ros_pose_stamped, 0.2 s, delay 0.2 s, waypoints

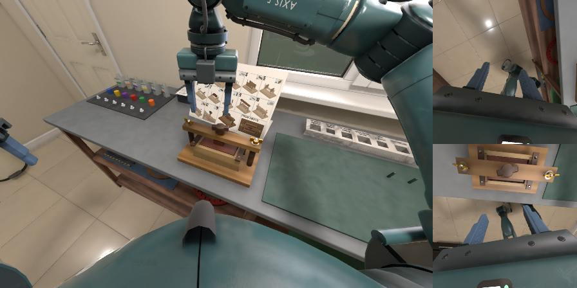R 421 -15 283, 0 1 -100, -18 -98 -1, 70. L 328 429 218, -1 -1 -100, 42 -91 0, 60. Base. Camera 109 -6 477, 69 -6 -72, -8 -100 0
right_pose: {position: {x: 0.4206, y: -0.0152, z: 0.2832}, orientation: {x: -0.996, y: 0.091, z: 0.002, w: 0.004}}
right_gripper: {position: 0.0700}
left_pose: {position: {x: 0.3284, y: 0.4291, z: 0.2181}, orientation: {x: 0.976, y: 0.217, z: -0.003, w: 0.003}}
left_gripper: {position: 0.0596}
base: {forward: 0.0000, left: 0.0000, turn_left: 0.000}

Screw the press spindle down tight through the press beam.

finished: true
